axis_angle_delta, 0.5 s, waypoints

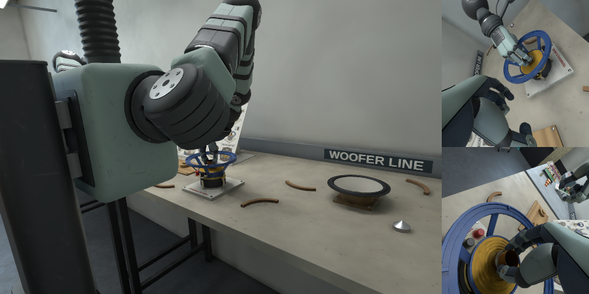R 410 105 99, 1 0 -100, 1 100 0, 21, tips 13 21 104, 20 54 106, 5 56 105, -8 36 47. L 412 289 171, 1 0 -100, -34 94 0, 27, tips 13 -12 91, 13 -66 92, 5 -37 62, -9 -34 55. Base. Camera -172 -507 351, 70 67 -23, 68 -73 -7

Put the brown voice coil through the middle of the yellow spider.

right position: 0.0 0.0 -0.8; gripper: 0.6; thumb: 0.1 0.9 -0.2; index: -0.2 -0.4 -0.1; middle: 0.0 -0.4 -0.1; ring: 0.0 0.0 0.0
left position: 0.0 0.0 0.0; gripper: 2.7; thumb: 0.0 0.0 0.0; index: 0.0 0.0 0.0; middle: 0.0 0.0 0.0; ring: 0.0 0.0 0.0
base: 0.0 0.0 0.0
